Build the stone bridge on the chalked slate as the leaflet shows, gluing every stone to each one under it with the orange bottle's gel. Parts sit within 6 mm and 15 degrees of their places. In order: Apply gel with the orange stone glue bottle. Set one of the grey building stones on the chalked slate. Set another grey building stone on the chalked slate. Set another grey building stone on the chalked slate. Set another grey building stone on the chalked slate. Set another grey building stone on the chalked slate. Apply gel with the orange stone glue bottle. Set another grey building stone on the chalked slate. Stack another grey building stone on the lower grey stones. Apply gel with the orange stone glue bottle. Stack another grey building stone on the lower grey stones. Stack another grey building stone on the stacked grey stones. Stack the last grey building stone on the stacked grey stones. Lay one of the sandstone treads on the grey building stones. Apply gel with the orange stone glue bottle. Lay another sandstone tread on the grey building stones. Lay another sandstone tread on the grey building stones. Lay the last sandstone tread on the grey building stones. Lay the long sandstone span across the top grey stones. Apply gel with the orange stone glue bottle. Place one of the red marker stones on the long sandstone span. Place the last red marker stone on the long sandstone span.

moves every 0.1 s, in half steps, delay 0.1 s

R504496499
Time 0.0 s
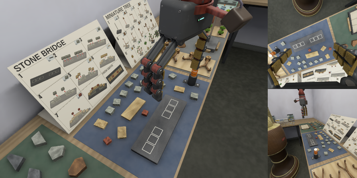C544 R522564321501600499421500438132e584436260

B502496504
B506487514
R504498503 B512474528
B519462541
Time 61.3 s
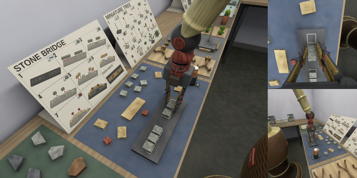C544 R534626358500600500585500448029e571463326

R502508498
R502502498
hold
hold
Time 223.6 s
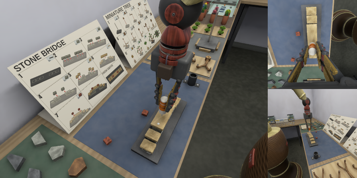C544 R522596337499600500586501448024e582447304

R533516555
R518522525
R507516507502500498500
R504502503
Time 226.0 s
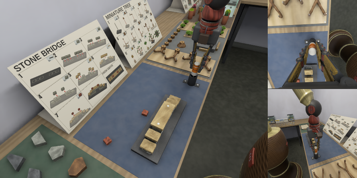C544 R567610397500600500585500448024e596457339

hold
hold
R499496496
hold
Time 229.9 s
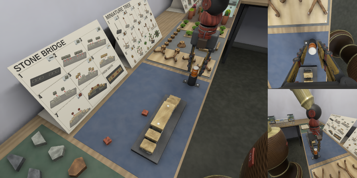C544 R567613397500600500585500448037e595459340

R479416482
R448450459500498500500
R423488440
R412508434498496500500
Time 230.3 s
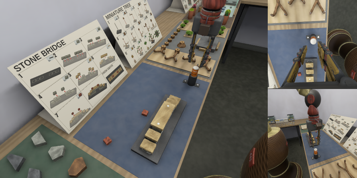C544 R559599391500600501586500449037e594451329

R412514432
R414516432500498502500
R414516432500498502500
R414516432
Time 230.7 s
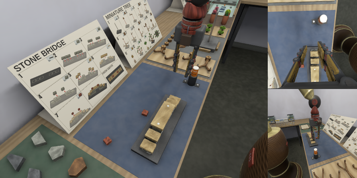C544 R543602379501600500587499450037e587452326

R412516432500498502500
R412518432500496502500
R416522435
R419532439
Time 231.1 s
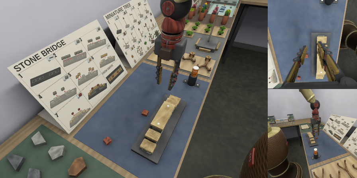C544 R525606366501600501588499452037e576456321

R432548448497498504500
R448568460
R468572474500498502500
R482558485500498502500
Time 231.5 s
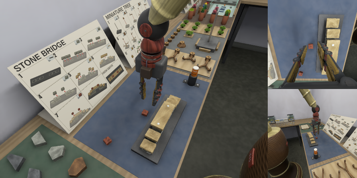C544 R509618354501600500588499453037e562466320

R491532492
R499512496
hold
hold
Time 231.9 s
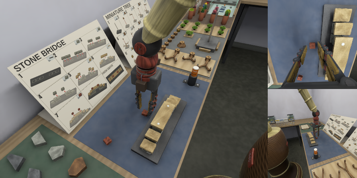C544 R507624353500600500589500454037e559469321

hold
hold
hold
R503496505
R505496505
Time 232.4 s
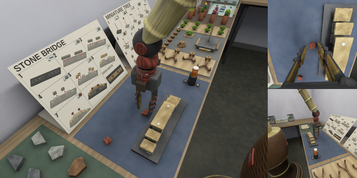C544 R507625353500600500589500454037e559469321

hold
hold
R502498500
R502498500500500500492
hold
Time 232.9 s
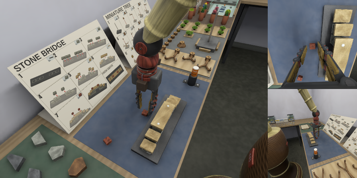C544 R507625353500600500589500454037e560469321

hold
hold
hold
hold
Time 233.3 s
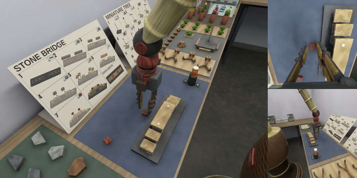C544 R507625353500600500589500454029e559469321

R502498500
R502512500
R504526501
R504528501500502500500
R502520502
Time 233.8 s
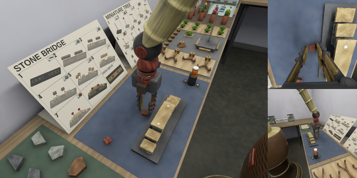C544 R508629353500600500589500454029e558471322

hold
R504500499
hold
hold
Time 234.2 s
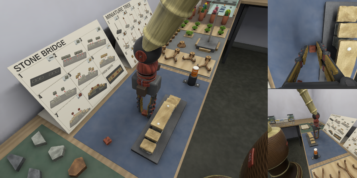C544 R508631353500600500588500453029e557473323

R502498500500500500486
hold
hold
hold
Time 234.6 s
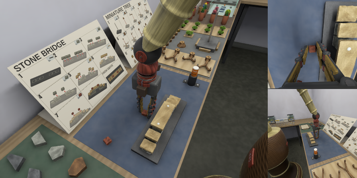C544 R508631353500600500588500453026e557473323

hold
hold
hold
R502496500500500500493
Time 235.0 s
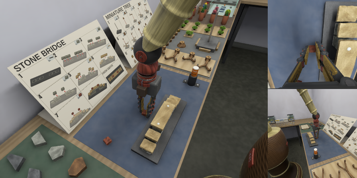C544 R508631353500600500588500453021e557473323

R502494500500500500504
R502476500
R504454501
R504422499500502502500
R507402493
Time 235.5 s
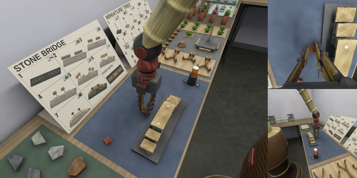C544 R508625353500600500588500453021e561467320

R516406464498504500500
R530430432498506498500
R538464409
R541484406500504500500
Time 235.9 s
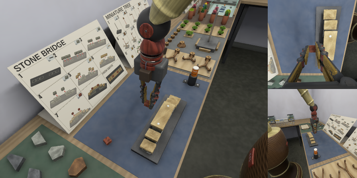C544 R511609346500600500587501450021e568457313

R533498427498504500500
R522504453
R512504480
hold
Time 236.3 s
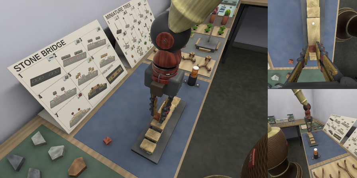C544 R517608330500600500586500448021e573453305

hold
R502496498
hold
hold
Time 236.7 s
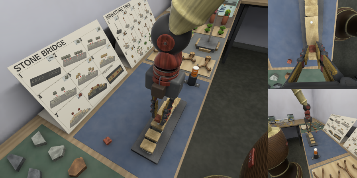C544 R517608330500600500586500448021e573453305

hold
hold
hold
R502506500
R502516500
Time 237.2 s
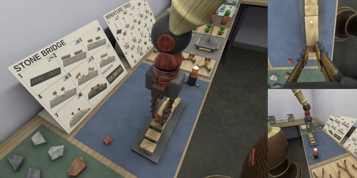C544 R517609330500600500586500448021e572453305

R504520499
R502516500
R502510500
R504506501
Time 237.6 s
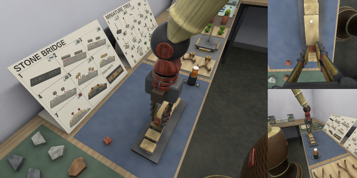C544 R517613330500600500586500448021e570455306

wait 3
R502498500
R502500500
hold
hold
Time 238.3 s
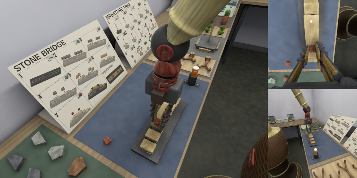C544 R517613330500600500586500448021e570456306

R502498500
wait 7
R502496500500500500514
hold
hold
hold
hold
hold
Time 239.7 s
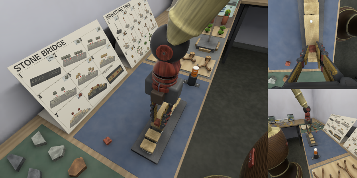C544 R517613330500600500586500448027e570456306

R504498501
hold
R504492501
R500476500500502500500
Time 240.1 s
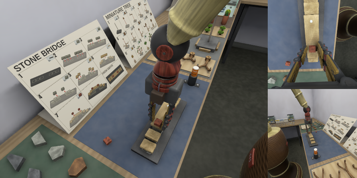C544 R517613330500600500586500448035e570456306

R488460498500504500500
R453458492500508500500
R417470486500514500500
R398500482500516500500
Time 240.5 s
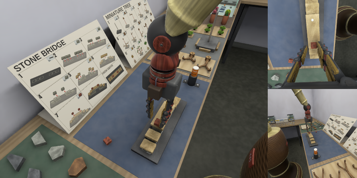C544 R511607329500600500583500444035e568454304

R395526484500516502500
R401546485500516502500
R407552486500516502500
R411554485500516502500
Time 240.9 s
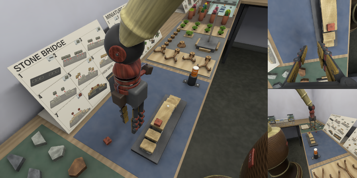C544 R491612326501600501577500436035e557462304

R421550486499514504500
R443538490499512504500
R467526494499508504500
R486510498
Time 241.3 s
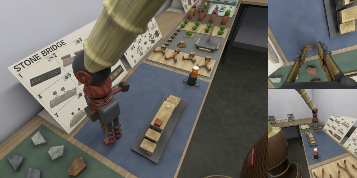C544 R474623323501600500569499428035e542477303

hold
hold
R504498501
hold
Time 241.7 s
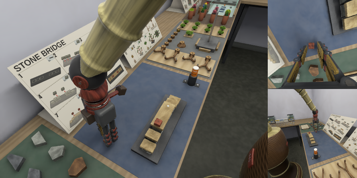C544 R472624322500600500569500427035e542477303

hold
hold
R504496503
hold
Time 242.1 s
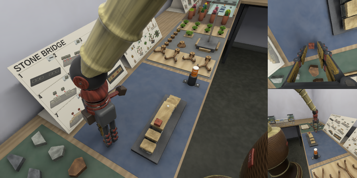C544 R472625323500600500569500427035e542477303

hold
R502498500
hold
R500506500
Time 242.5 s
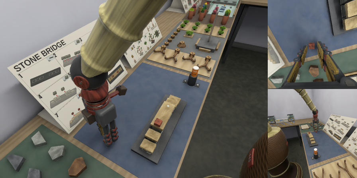C544 R472625323500600500569500427035e542477304

R500520502500502500500
R499528504
R502524502
R502512500
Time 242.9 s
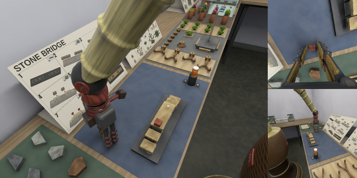C544 R472630323500600500568500427035e540481304

hold
R502496500
hold
hold
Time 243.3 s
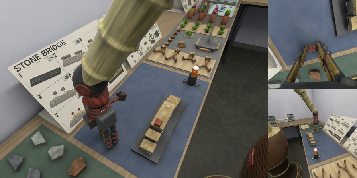C544 R472631323500600500568500427035e539482304

hold
R502496500500500500480
hold
R504496501
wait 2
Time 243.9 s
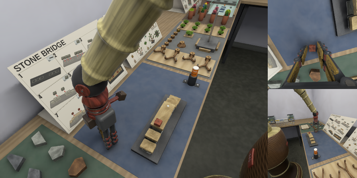C544 R472631323500600500568500427031e539482304

hold
hold
R502496500
R504492501500500500493
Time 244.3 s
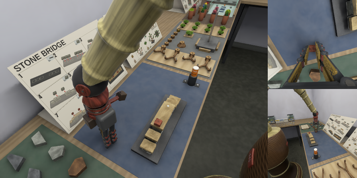C544 R472631323500600500568500427021e539482304

R510480504500498500504
R521464510
R545450520500494500500
R570444530500490500500
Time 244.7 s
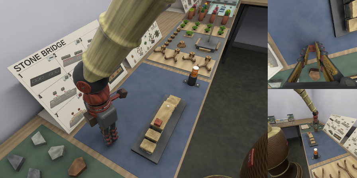C544 R474626324500600500569500428021e544476305

R581442536500488500500
R583442539500488498500
R585446539500488498500
R583446539500488498500
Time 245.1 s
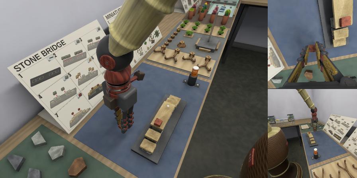C544 R489616331499600500574501433021e554466307

R585448537500488498500
R588456540500488498500
R592472542500488498500
R594490545500488498500
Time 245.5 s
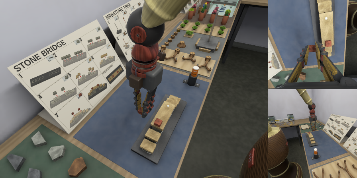C544 R506606338499600500580501440021e568456309

R590502542501490496500
R581508536500490498500
R558510526500492498500
R538510517
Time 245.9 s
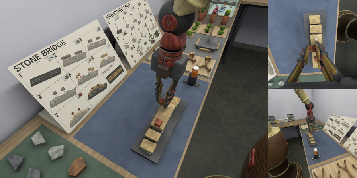C544 R524606347499600500584500446021e577452312

R517506507502498498500
hold
hold
hold
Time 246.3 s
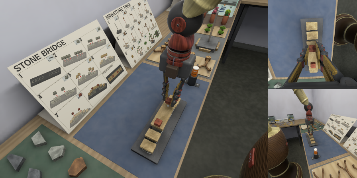C544 R529608349500600500586500448021e578453313

R502496500
hold
R502496502
hold
R502496500
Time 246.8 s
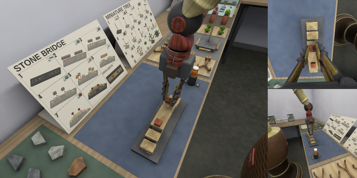C544 R529608349500600500585500448021e579452313

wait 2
R504508499
R504520499
R504524501
R502518500
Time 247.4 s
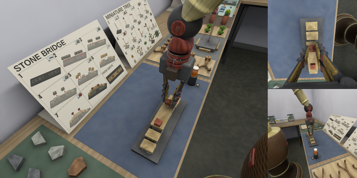C544 R529611349500600500585500448021e577454315

R504512501
R504506499
R504502499
hold
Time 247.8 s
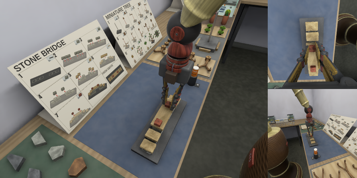C544 R529613349500600500585500448021e576455315

hold
R502500498500500500540
R502500498500500500540
R502500498500500500540
R502500500500500500540
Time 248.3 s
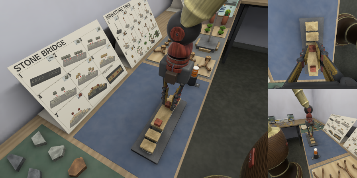C544 R529613349500600500585500448024e576456315

R502498500500500500540
R504496501500500500540
R502496500500500500540
R502496500500500500540
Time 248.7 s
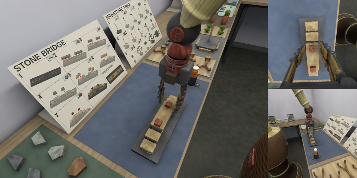C544 R529614349500600500585500448056e575456316

R502498500500500500540
R502498500500500500540
R502496500500500502540
R502496498500500502540
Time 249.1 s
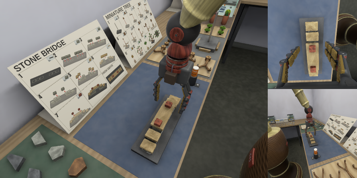C544 R529614349500600500585500448091e575456316

R504496499500500500536
hold
hold
R502498500
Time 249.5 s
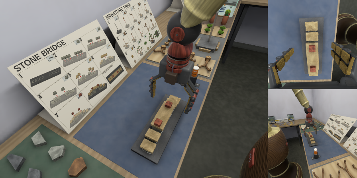C544 R529614349500600500585500448130e576456315

hold
hold
R502486500
R502464500
R501442496
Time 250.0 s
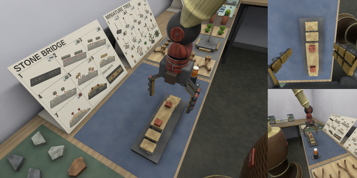C544 R529612349500600500585500448132e577454314

R497426491
R493418483
R485420471
R480426464
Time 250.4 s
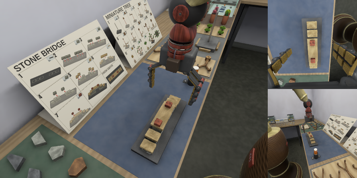C544 R528599347500600501585500448132e583448309

R477428459
R480436464
R487448471
R493468483
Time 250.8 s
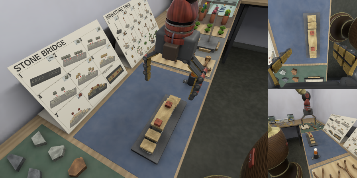C544 R523584338500600501585500448132e590441300

R497484493
R502496500
hold
hold
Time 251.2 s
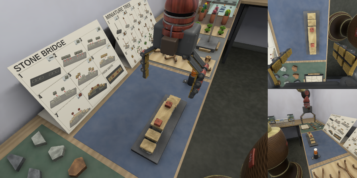C544 R522581337500600501585500448132e590441299

hold
hold
R504498499
hold
hold
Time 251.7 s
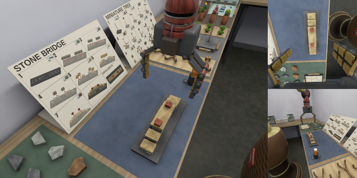C544 R522581337500600500585500448132e590441299

hold
hold
hold
hold
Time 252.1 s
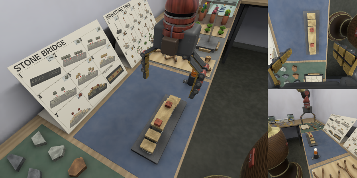C544 R522581337500600500585500448132e590441299

hold
hold
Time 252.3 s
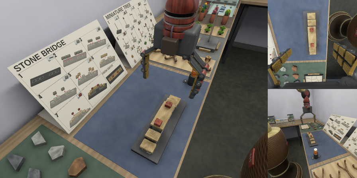C544 R522581337500600500585500448132e590441299

hold
hold
hold
hold
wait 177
done
